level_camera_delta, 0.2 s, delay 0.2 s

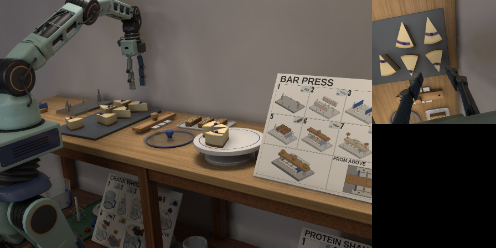R -235 395 1930, 0 100 -1, 49 1 87, 64. Base. Camera 538, -2 29 96, 100 8 0

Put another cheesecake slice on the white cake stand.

R492558515501500500500 B500500500
